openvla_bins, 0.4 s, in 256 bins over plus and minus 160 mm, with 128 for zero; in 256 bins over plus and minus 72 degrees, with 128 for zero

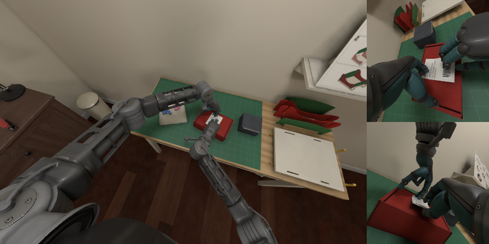R 170 21 735, 30 -8 95, 50 -84 -23, 14, tips 15 32 124, 24 61 125, 6 61 125, -10 41 66. L 159 -49 781, -23 46 86, -97 -1 -25, 82, tips 15 1 124, 24 -96 125, 7 -95 125, -10 -40 67. Base. Camera 771, 0 -44 -90

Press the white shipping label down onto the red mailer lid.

125 132 125 129 129 128 38 128 128 128 128 128 128 128 128 128 128 128 128 128 128 129 128 128 128 215 128 128 128 128 129 128 128 128 128 128 128 128 128 128 128
